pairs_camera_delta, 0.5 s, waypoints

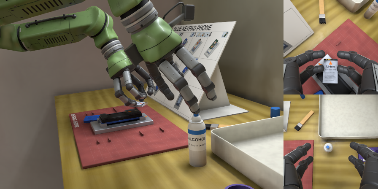R 85 -1 547, 54 77 33, 30 19 -94, 89, tips 18 -53 146, 18 52 146, -18 52 146, -18 -53 147. L 6 17 808, 53 85 -6, -46 23 -86, 24, tips 18 20 130, 18 -19 130, -18 -22 131, -18 22 131. Camera 275, -8 -97 -22

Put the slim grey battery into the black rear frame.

R: position x=+1 y=+0 z=+0 rotation rx=-0.1 ry=+0.0 rz=+0.0 grip=+1 thumb thumb_x=+0 thumb_y=+1 thumb_z=+0 index index_x=+0 index_y=+0 index_z=+0 middle middle_x=+0 middle_y=+0 middle_z=+0 ring ring_x=+0 ring_y=+0 ring_z=-1 | L: position x=-52 y=+2 z=+22 rotation rx=-3.2 ry=-41.4 rz=-9.5 grip=+1 index index_x=+0 index_y=+0 index_z=+0 middle middle_x=+0 middle_y=+10 middle_z=-5 ring ring_x=+0 ring_y=-10 ring_z=-5
